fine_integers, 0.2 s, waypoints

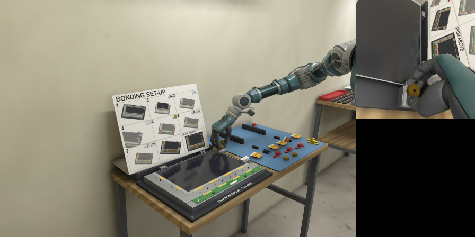R 434 -411 55, -1 0 -100, 94 34 -1, 14, tips 14 32 124, 26 60 125, 6 63 125, -10 43 56, -22 42 51. Base. Camera 694 796 565, -5 -95 -30, -100 5 1
43404,-41137,5485,-18020,-25611,78,1431,1396,3214,12358,2596,5963,12514,621,6326,12487,-986,4291,5570,-2183,4168,5097,0,0,0

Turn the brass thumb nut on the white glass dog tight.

43457,-41137,5538,-20279,-23846,56,42,1996,5814,11258,2096,4463,11914,621,5226,11987,-996,4312,5535,-2141,4149,5146,0,2,1
